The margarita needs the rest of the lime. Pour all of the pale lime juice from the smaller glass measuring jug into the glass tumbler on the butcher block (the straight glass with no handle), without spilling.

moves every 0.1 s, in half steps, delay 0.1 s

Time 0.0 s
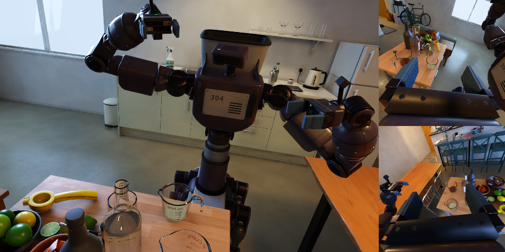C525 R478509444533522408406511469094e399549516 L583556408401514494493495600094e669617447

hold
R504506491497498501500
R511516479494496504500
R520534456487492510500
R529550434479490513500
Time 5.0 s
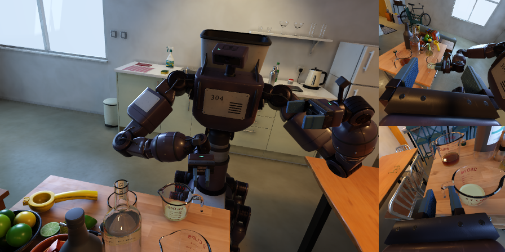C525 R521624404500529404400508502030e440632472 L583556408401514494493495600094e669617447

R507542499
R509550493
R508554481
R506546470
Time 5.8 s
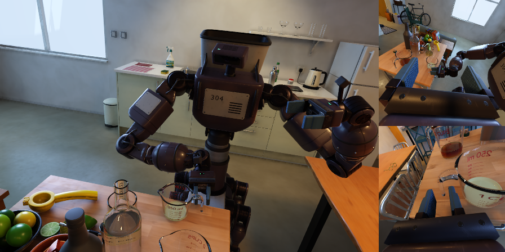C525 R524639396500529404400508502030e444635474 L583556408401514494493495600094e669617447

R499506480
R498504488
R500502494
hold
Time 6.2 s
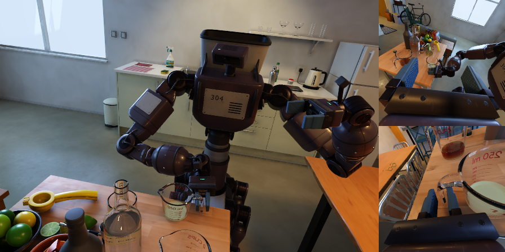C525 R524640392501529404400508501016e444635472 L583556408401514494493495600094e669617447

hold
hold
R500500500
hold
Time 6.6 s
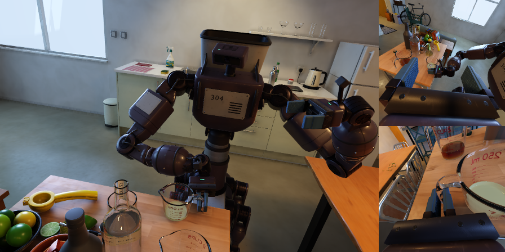C525 R524640392501529404400508501009e444635472 L583556408401514494493495600094e669617447

hold
R500492500
R498480499501500498500
R497458497500500496500
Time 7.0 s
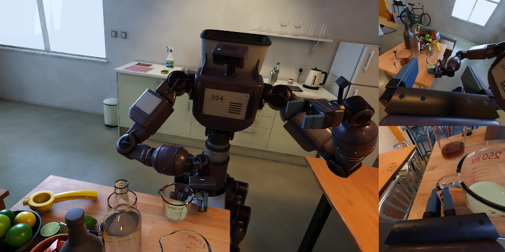C525 R524640392501529404400509501009e444635472 L583556408401514494493494600094e669617447

R495440496499498493500
R493424497498494484500
R485414494500492474500
R478414491500492468500
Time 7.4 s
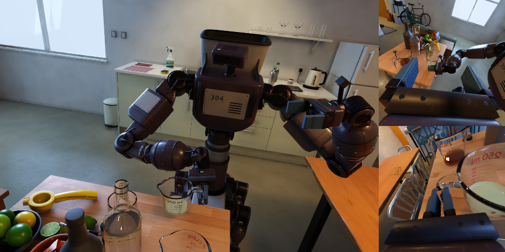C525 R523629391505529404401517500009e442631470 L583556408401514494493495600094e669617447

R471418486501492466500
R463430485501490466500
R457436483501490466500
R451444482501492466500
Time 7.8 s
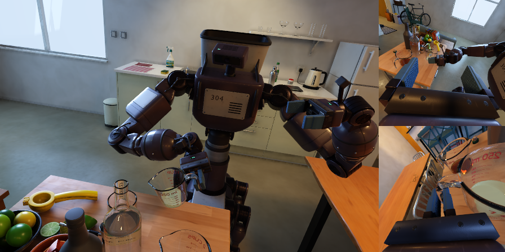C525 R517613389518527406409541494009e435625471 L583556408401514494493495600094e669617447

R449448481501492466500
R451458482502492468500
R456468486502494473500
R467478491501496481500
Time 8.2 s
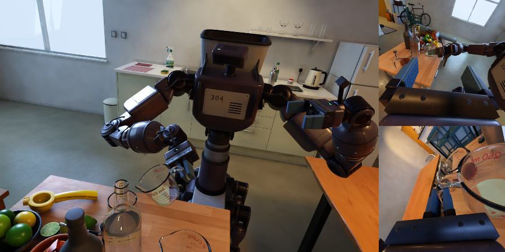C525 R508603385531523408423563490009e426620476 L583556408401514494493495600094e669617447

R479486494501496487500
R491492496
hold
hold
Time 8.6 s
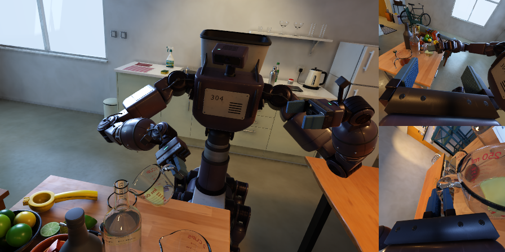C525 R503600383536520409431571488009e423618478 L583556408401514494493495600094e669617447

hold
hold
hold
hold
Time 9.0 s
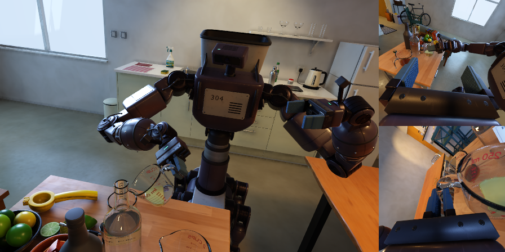C525 R503600383536521409430571488009e423618478 L583556408401514494493495600094e669617447

hold
hold
R496492500500500496500
R491486501502500490500
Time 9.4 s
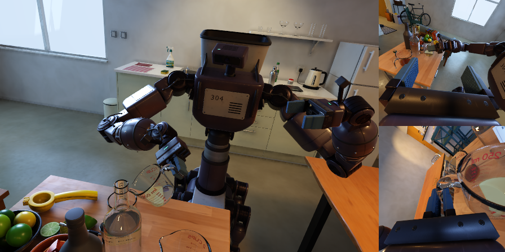C525 R503600383536521409430571488009e423618478 L583556408401514494493495600094e669617447

R484480498503500482500
R477476497504500476500
R474474496502500473500
R473474498502502473500
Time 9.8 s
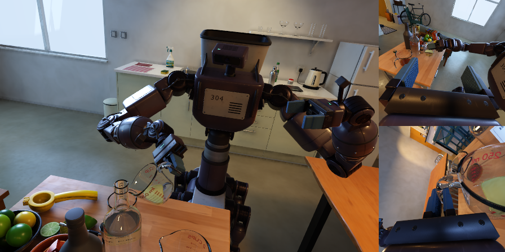C525 R500597383539518409440579490009e422617480 L583556408401514494493495600094e669617447

R474476496504502476500
R476478496504500476500
R477480497502500479500
R481484499502500484500
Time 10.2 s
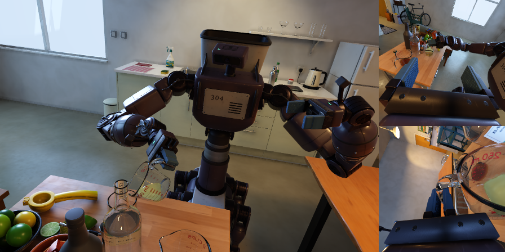C525 R495592382541513410456590493009e420618483 L583556408401514494493495600094e669617447

R484484498502500486500
R484484498502500486500
R482486497502500486500
R481486499502500486500
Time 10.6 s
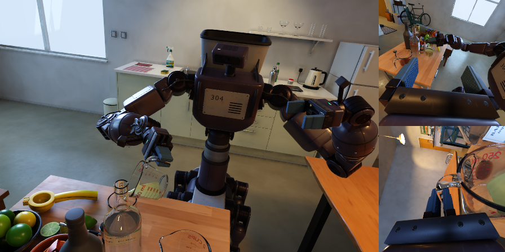C525 R491589381543510410467594495009e419618484 L583556408401514494493495600094e669617447

R482488497502500486500
R480486496502502484500
R480486496502500484500
R481486499502500484500e501508507
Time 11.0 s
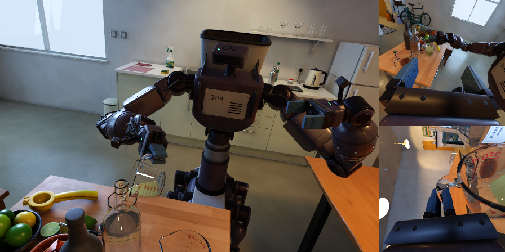C525 R487587381543506410478598496009e418618486 L583556408401514494493495600094e669617447

R481486499502500486500e501508507
R481490499502500486500e500506506
R478488495502500486500e495500507
R477490497502500484500e497500507
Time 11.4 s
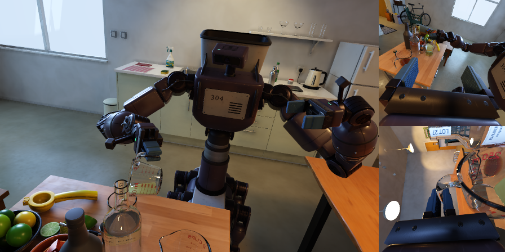C525 R483584380544503410489599498009e418619487 L583556408401514494493494600094e669617447

R474486496501502481500e496498509
R469486496503502477500e495500511
R467486495504500476500e494500510
R466490494504500476500
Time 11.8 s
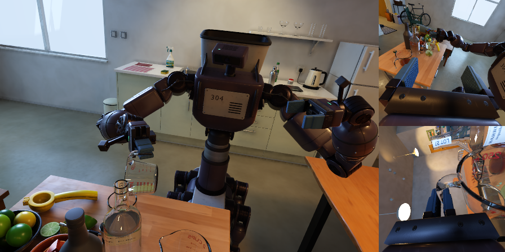C525 R478582379544499410503600500009e417618489 L583555408401514494493495600094e669616447

R466490494504500476500
R466492494503500477500
R471492497501500481500
R481496499501500487500
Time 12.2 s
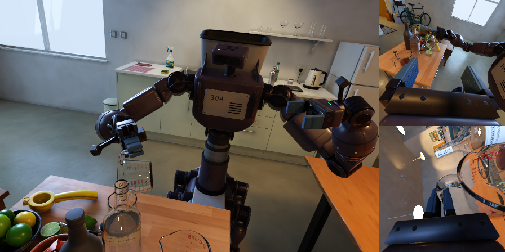C525 R471580378544494410520598503009e416618491 L583556408401514494493495600094e669617447

R492498499
hold
hold
hold
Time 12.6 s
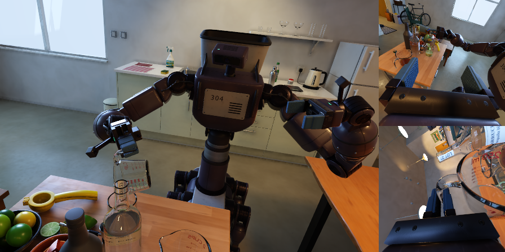C525 R468580378543492410525597504009e415618492 L583556408401514494493495600094e669617447

R502498501501500498500
hold
hold
hold
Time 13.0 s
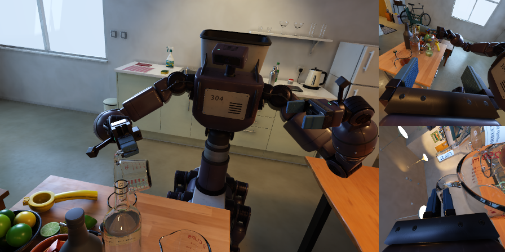C525 R468580378543493410526597504009e415618492 L583556408401514494493495600094e669617447

hold
hold
hold
hold
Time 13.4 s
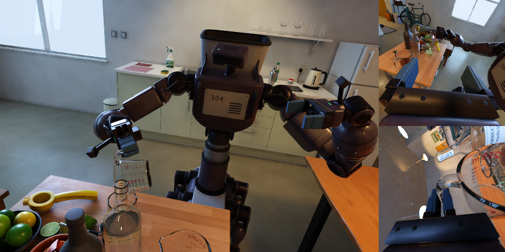C525 R468580378543493410526597504009e415618492 L583556408401514494493495600094e669617447

R508500501498500506500
R518502503497500512500
R534504506495500522500
R545508507496500531500
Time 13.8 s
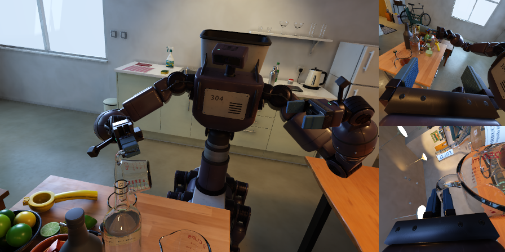C525 R470580378543493410522598503009e416618491 L583556408401514494493495600094e669617447

R553512509494500536500
R553516509494500536500
R553520509494498536500
R550522510496498537500
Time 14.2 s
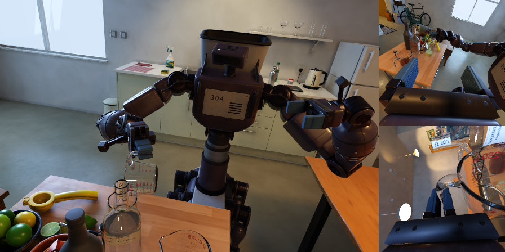C525 R480583379544500410498600499009e417619488 L583556408401514494493495600094e669617447

R548524509495500539500e511502483
R545526507493500538500
R543528507493500538500
R541530506495500539500
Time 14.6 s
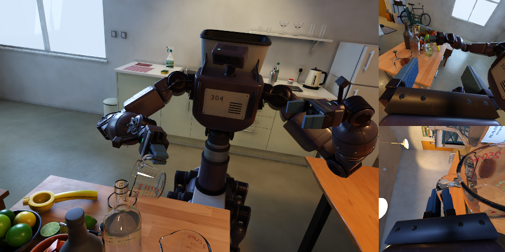C525 R489588381543508410472596495009e419619485 L583556408401514494493495600094e669616447

R546530510495500539500
R549526512495502539500
R552526515495504539500
R554528516496506537500
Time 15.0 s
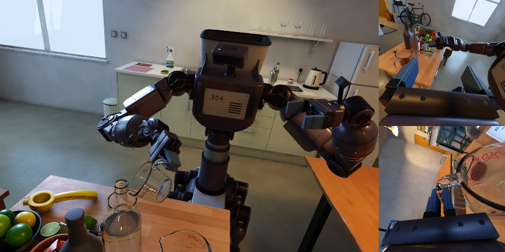C525 R498594383539516409447585492009e422618481 L583556408401514494493494600094e669617447

R556532516496506537500
R554538516495506539500
R551542517495506539500e537522474
R547548517497506538500
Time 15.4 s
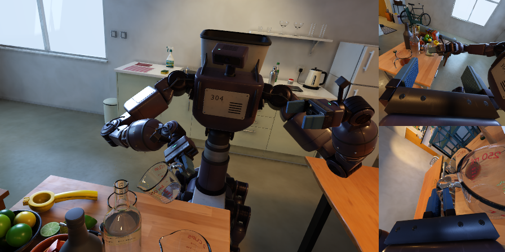C525 R509601386529522407427567493009e428621475 L583556408401514494493495600094e669617447

R543554516497506538500
R540558514497506538500
R533564514499506539500
R528568511499506539500
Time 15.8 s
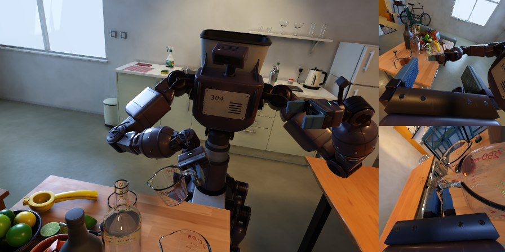C525 R518612389519526405411546495009e435626471 L583556408401514494493495600094e669617447

R520576508499506540500
R517580507499506539500
R508576506500506532500
R505566504501504524500
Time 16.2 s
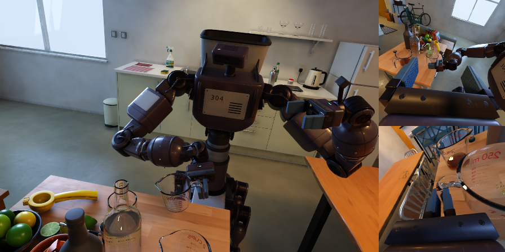C525 R523627391507528404402521499009e441629469 L583556408401514494493495600094e669617447

R501548503500502515500
R501528503
R501518503
R503514503
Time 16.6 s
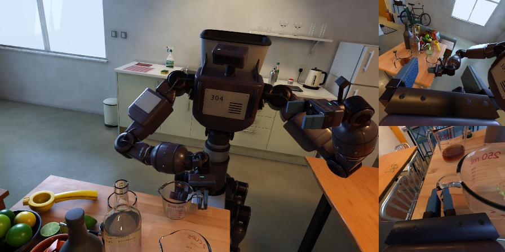C525 R523637391502529404400510501009e443632470 L583556408401514494493495600094e669617447

R502510501501502503500
R500506500
hold
R499502502499500502500
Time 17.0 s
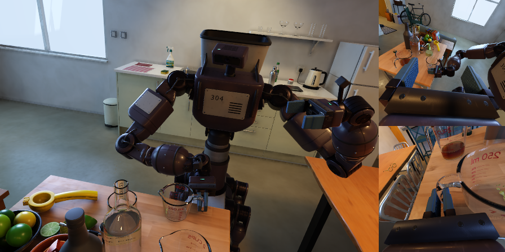C525 R524640392501529404400509502009e444633471 L583556408401514494493495600094e669617447

hold
hold
hold
R500500500501500498521
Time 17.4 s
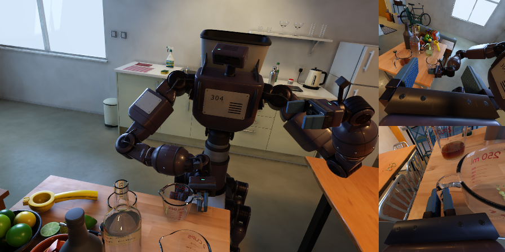C525 R524640392501529404400508501009e444633471 L583556408401514494493494600094e669617447

hold
hold
hold
hold
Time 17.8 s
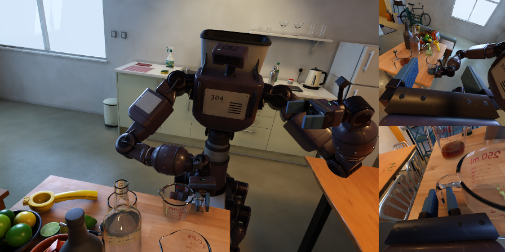C525 R524640392501529404400509501028e444633471 L583556408401514494493495600094e669617447

R500500500
R500498504
R498496514
R500488532
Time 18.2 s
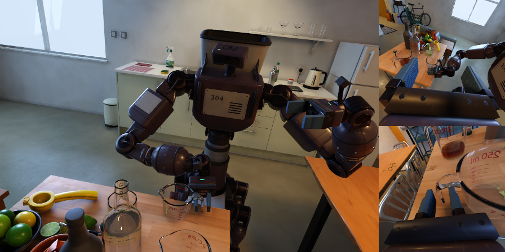C525 R524640392501529404400509501030e444633471 L583556408401514494493495600094e669617447

R500480552
R505464567500500500540
R510450575500500500540
R517436570500500500540
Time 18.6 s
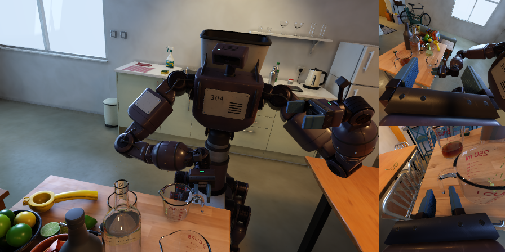C525 R524636401501529404400509501030e442634474 L583556408401514494493495600094e669617447

R524428557500500500540
R526432541499500502539
R522450526
R514470514
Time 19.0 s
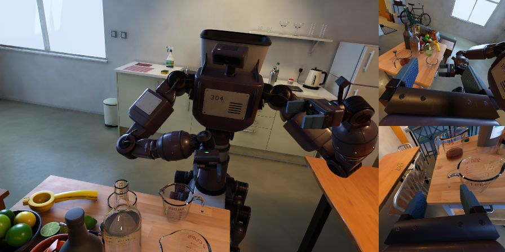C525 R528623414502529404400509501080e445635471 L583556408401514494493495600094e669617447

hold
hold
hold
hold
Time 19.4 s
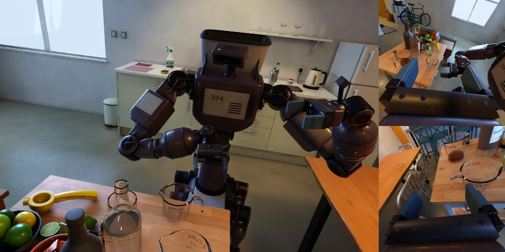C525 R530619416501529404400508501094e447634469 L583556408401514494493495600094e669617447

hold
hold
hold
hold
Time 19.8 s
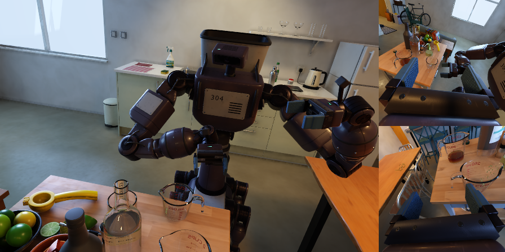C525 R530619416501529404400508501094e447634469 L583556408401514494493495600094e669617447

hold
hold
hold
hold
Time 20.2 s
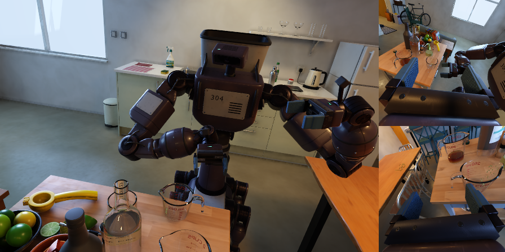C525 R530619416501529404400508501094e447634469 L583556408401514494493495600094e669617447

hold
hold
hold
hold
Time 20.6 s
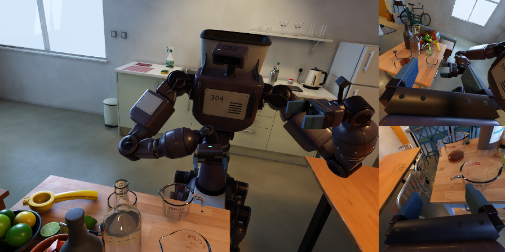C525 R530619416501529404400508501094e447634469 L583556408401514494493495600094e669617447

hold
hold
hold
hold
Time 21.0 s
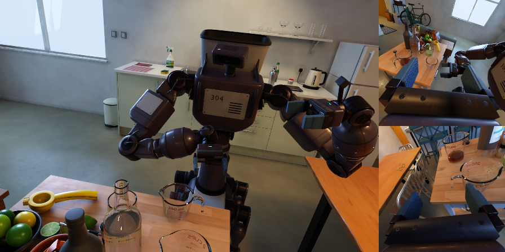C525 R530619416501529404400508501094e447634469 L583556408401514494493495600094e669617447

done
